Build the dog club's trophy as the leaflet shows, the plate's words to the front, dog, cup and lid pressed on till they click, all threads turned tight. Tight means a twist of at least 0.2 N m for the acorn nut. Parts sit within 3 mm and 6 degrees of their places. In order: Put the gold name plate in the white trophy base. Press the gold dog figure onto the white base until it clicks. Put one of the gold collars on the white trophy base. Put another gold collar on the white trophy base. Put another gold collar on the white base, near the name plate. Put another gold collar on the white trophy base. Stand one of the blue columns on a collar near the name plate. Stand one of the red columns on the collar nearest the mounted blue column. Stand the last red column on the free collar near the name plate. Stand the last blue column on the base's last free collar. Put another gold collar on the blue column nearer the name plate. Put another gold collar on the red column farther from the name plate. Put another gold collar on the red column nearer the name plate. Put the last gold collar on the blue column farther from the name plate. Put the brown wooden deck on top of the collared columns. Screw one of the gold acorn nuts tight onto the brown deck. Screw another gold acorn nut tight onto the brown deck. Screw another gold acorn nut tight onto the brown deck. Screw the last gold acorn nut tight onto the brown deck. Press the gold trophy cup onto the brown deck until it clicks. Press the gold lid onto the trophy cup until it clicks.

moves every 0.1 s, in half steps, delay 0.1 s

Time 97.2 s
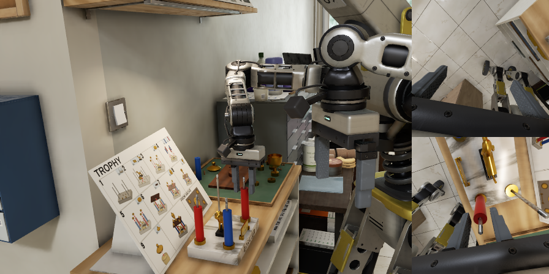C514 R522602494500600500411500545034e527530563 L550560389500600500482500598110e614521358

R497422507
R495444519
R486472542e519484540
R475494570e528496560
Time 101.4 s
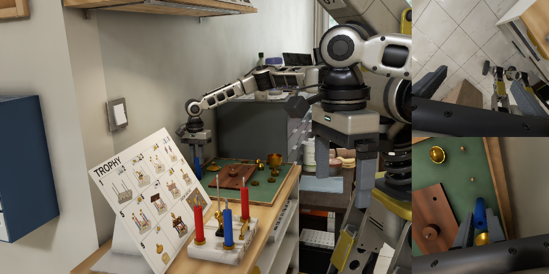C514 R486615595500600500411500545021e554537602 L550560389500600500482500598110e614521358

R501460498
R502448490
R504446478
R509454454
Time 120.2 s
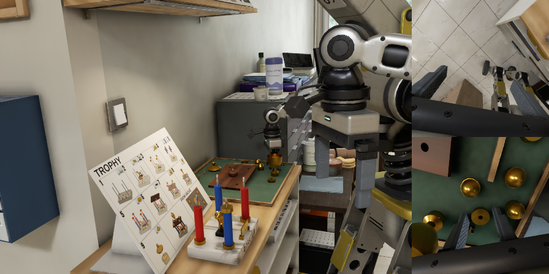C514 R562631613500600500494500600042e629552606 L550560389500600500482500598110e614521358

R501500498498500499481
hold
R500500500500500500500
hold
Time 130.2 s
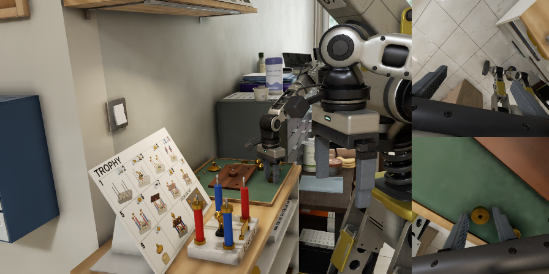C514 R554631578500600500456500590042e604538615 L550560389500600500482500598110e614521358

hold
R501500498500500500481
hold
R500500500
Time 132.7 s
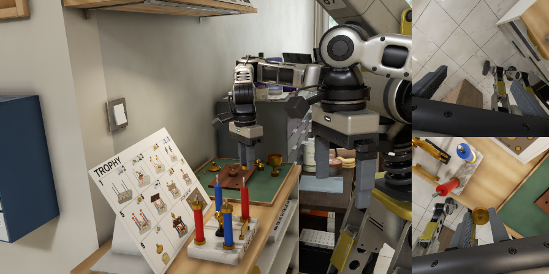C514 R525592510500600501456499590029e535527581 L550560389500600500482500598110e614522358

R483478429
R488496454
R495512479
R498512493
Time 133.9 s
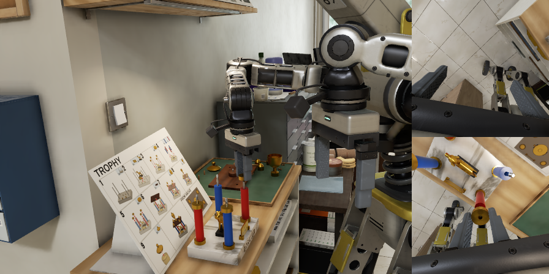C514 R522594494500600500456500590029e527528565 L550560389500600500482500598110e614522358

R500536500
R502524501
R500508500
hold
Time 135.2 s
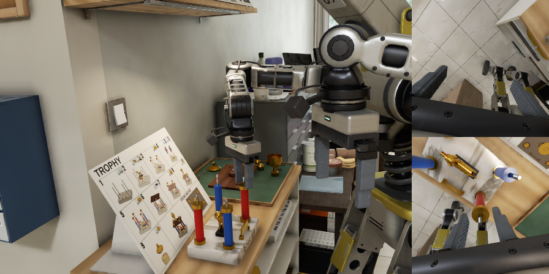C514 R521597494500600500456500590042e527530564 L550560389500600500482500598110e614521358

R501446513
R504468538500498500500
R507496565500494500500e528496565
R509512587500492500500e542504585
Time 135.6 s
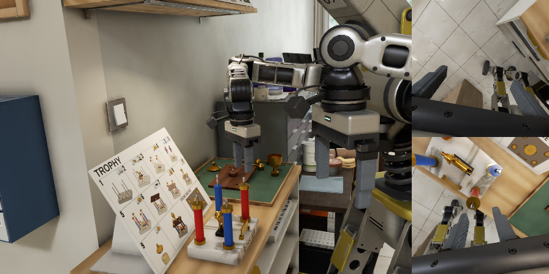C514 R522588500500600500455500589042e529526569 L550560389500600500482500598110e614521358

R510518601500492500500e554512592
R509522607500492500500e566518595
R509522609500492500500
R511522610501490498500
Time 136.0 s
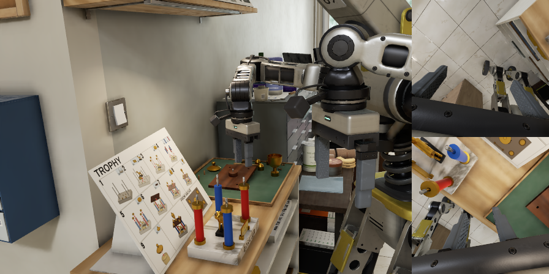C514 R524592519499600499450500587042e541528589 L550560389500600500482500598110e614521358

R511522608501490498500
R511522608502492501500
R511520610502492501500
R509520609501492498500
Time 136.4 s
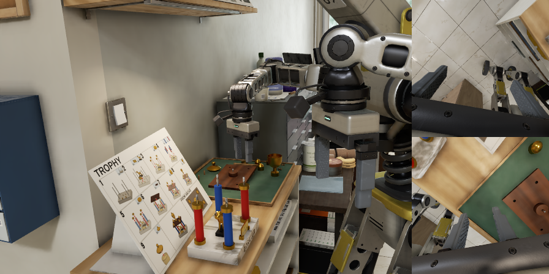C514 R527597546500600499444500583042e561533606 L550560389500600500482500598110e614521358

R509522607500492500500
R509522607502490501500
R509520607502490501500
R509520609502492501500e576512509
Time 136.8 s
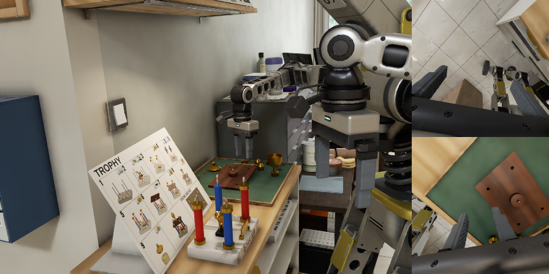C514 R529602570500600499438500578042e583537614 L550560389500600500482500598110e614521358

R511522610502492501500e565512504
R509520607500490500500e556514500
R509520607500490500500
R509522609502492501500
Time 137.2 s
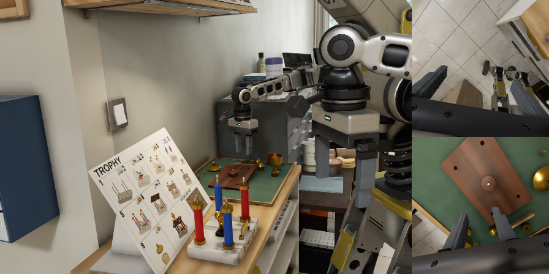C514 R531606593500600499433501574042e598540615 L550560389500600500482500598110e614521358

R511522610503492499500
R511520610500492500500
R510520605500490500500e509502499
R509520598502492501500e496506500
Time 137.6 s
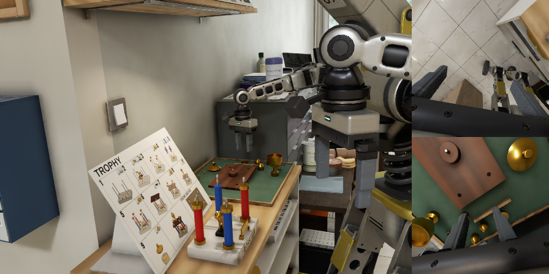C514 R534611617500600499429501570042e603540615 L550560389500600500482500598110e614521358

R506518584502494501500e494504500
R504520555502494501500
R501524526
R499518508
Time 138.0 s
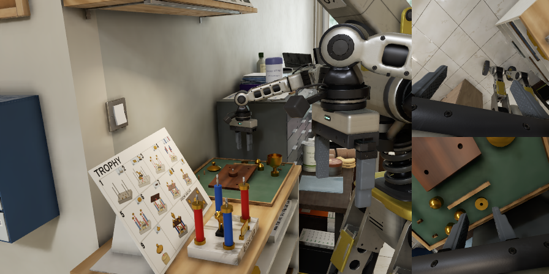C514 R535616633500600499425500566042e602540615 L550560389500600500482500598110e614521358

hold
R501500498
hold
R500502500
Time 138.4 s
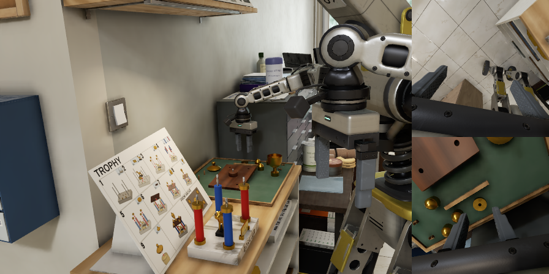C514 R535617633500600500425500566042e601540615 L550560389500600500482500598110e614521358

R500514500
R501530498
R501546498
R501554498
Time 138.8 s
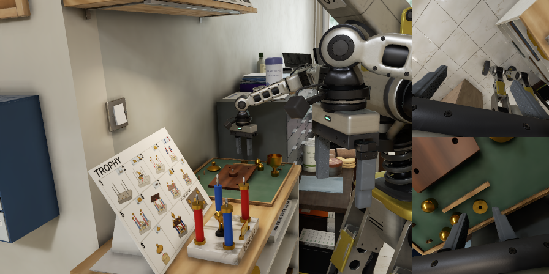C514 R535622633500600500425500566042e600540615 L550560389500600500482500598110e614521358

R502546501
R500530500
R500516500
hold
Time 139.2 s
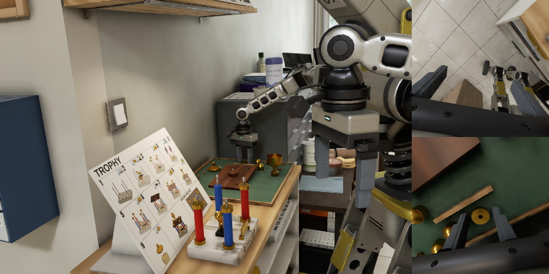C514 R535631633500600500425500566042e595540615 L550560389500600500482500598110e614521358

hold
R500498500500500500481
hold
hold
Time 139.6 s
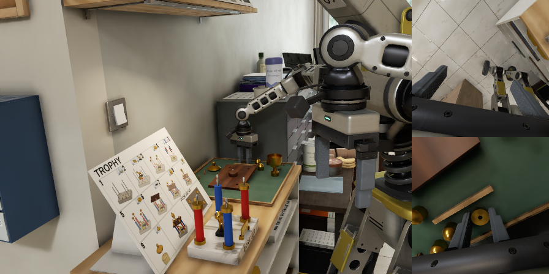C514 R535631633500600500425500566029e595540615 L550560389500600500482500598110e614521358

hold
R500498500500500500493
R501480498
R498460493500500500504
R495456474
R489462453e515506500
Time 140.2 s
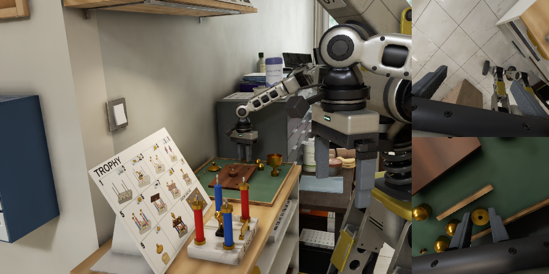C514 R535626632500600500425500566029e598540615 L550560389500600500482500598110e614521358

R481468424
R477470405
R476470396
R475470394
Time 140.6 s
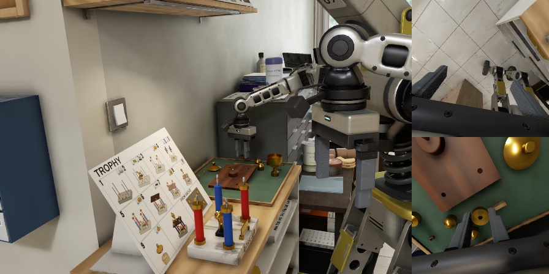C514 R531619617500600500425500566028e599540615 L550560389500600500482500598110e614521358

R475472394
R475472395
R475470395
R475470394
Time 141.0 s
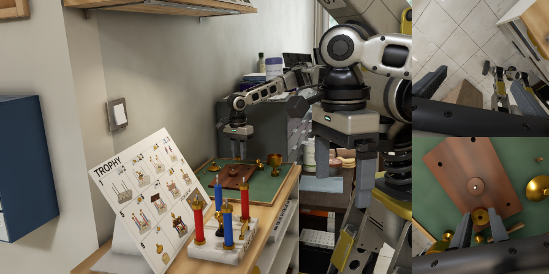C514 R526612594500600500425500566028e592538615 L550560389500600500482500598110e614521358

R475470394
R475470395
R475470395
R475470395e412480467 Le500502500
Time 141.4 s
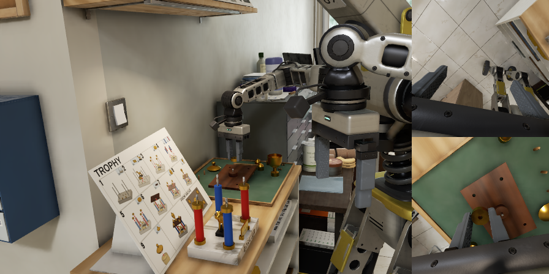C514 R520606571500600500425500566028e577537612 L550560389500600500482500598110e614521358

R475472395e411472458
R475470395e412474450
R475470395
R475470395
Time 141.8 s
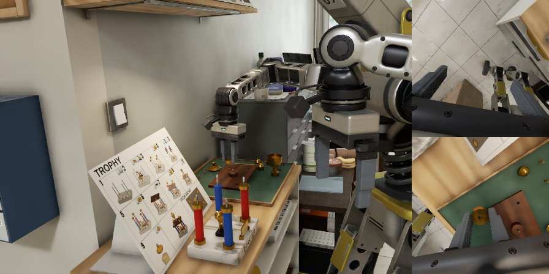C514 R515599548500600500425500566028e558532604 L550560389500600500482500598110e614522358

R477472394
R475470394
R473470395
R476470398500500500500e444474413
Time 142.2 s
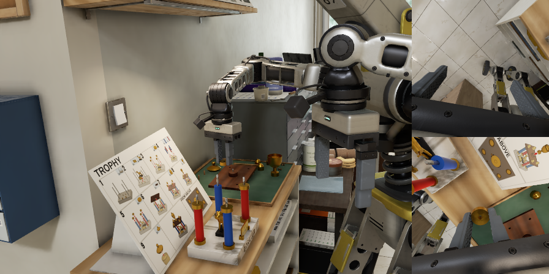C514 R509593524500600500425500566028e541528588 L550560389500600500482500598110e614522358

R478474408
R481480422
R489500451
R494514478
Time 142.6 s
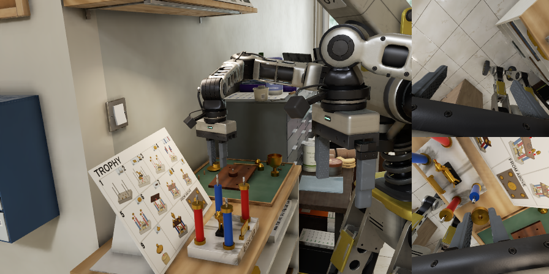C514 R504587504500600501425500566028e530524570 L550560389500600500482500598110e614521358

R496512494
hold
hold
R502512501499500502500
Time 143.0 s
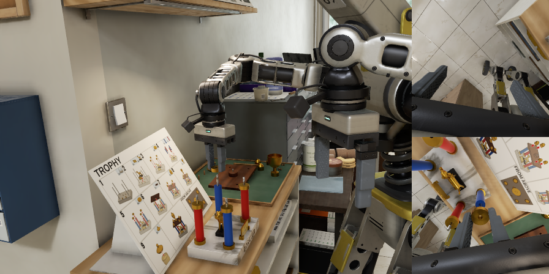C514 R503589501500600500425500566028e529525568 L550560389500600500482500598110e614521358

R503524503
R501532503
R500536500
R500540500
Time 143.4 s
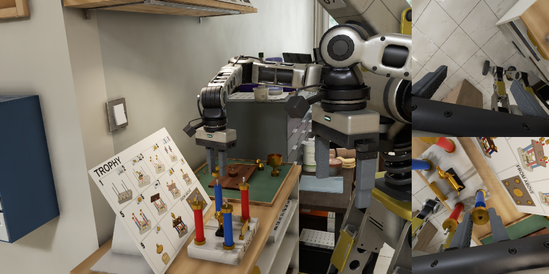C514 R504593502499600500425500567028e529527568 L550560389500600500482500598110e614521358

R500538500
R500522500500500500504
hold
hold
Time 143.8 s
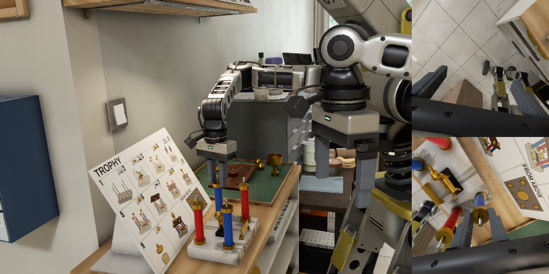C514 R504600502500600500425500567027e528530568 L550560389500600500482500598110e614521358

hold
hold
R500502500500500500515
hold
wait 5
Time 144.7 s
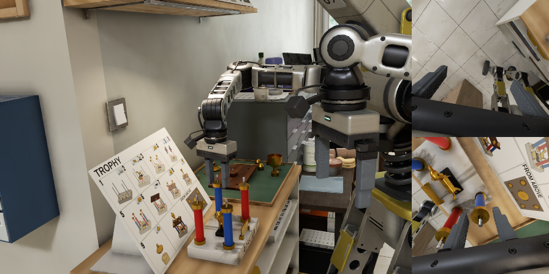C514 R504601502500600500425500567042e528530568 L550560389500600500482500598110e614522358

hold
R500488500
R500466500e503480503
R499450502e505470504
R500442506500502500500
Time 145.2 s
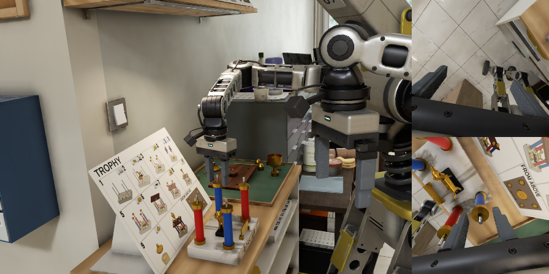C514 R504597502499600500425500566042e529529568 L550560389500600500482500598110e614521358

R505456521500508500500
R510484547502516501500
R513508572503526499503
R515520592503532499500
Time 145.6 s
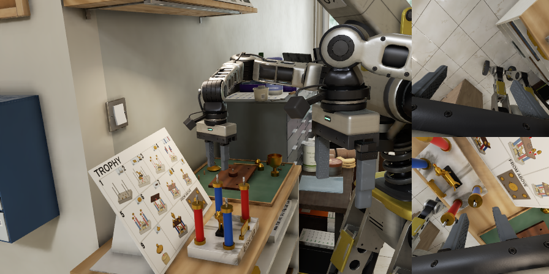C514 R505589507499600500430499571042e531524573 L550560389500600500482500598110e614521358

R518524602502536501500
R519526604502538501500e558510577
R518526606503536499500
R519526604503536499500
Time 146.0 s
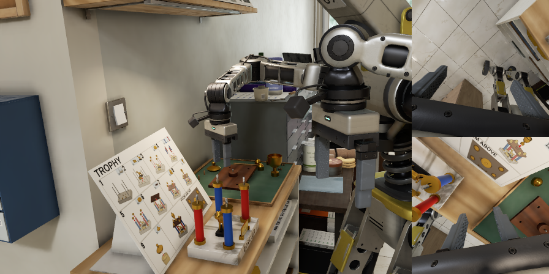C514 R508594528499600502451498587045e542527590 L550560389500600500482500598110e614521358

R521526605504536500503
R519526604504536500500
R519526604503538499500
R518526606503538499500
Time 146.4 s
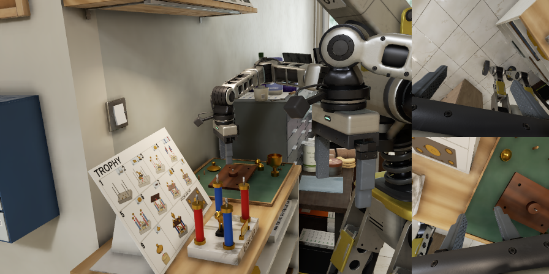C514 R513599551500600504476496597048e558532604 L550560389500600500482500598110e614521358

R518526606504536500503
R519526604504536500500
R518524597504534501500
R516522590502532501500
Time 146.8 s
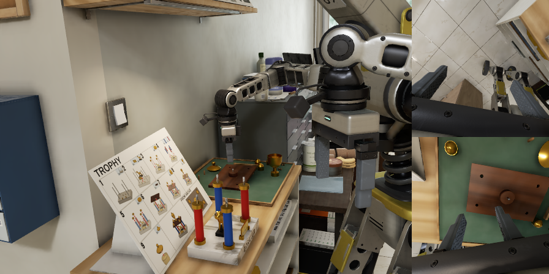C514 R517605574502600506505494600051e574536611 L550560389500600500482500598110e614521358

R512522569502524501500
R507526537503514499500
R501522513
R499510504
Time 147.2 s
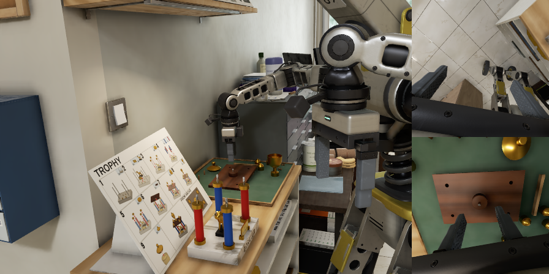C514 R520610589503600506523493597051e582537614 L551560389500600500482500598110e614521358

hold
hold
R501516498
R501534498499500502500
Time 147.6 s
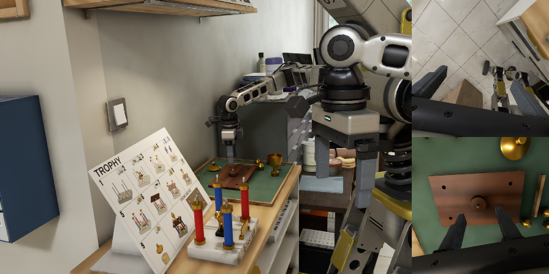C514 R520612590503600507523493597051e582537614 L550560389500600500482500598110e614521358

R500552500
R500558500
R500550500
R500534500
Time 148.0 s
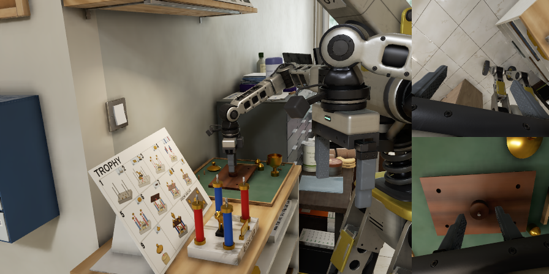C514 R520622589503600507523493597051e579538613 L550560389500600500482500598110e614521358

R500518500
R500506500
hold
R500498500500500500475
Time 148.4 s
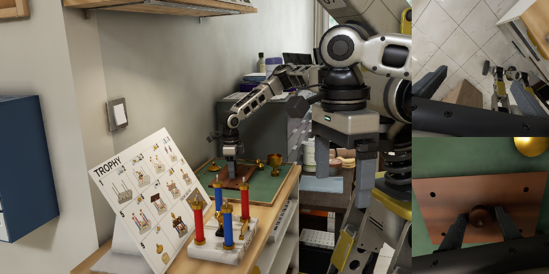C514 R520627589502600507523493597051e577538612 L550560389500600500482500598110e614521358

hold
R500500500
hold
R500496500
R500480500
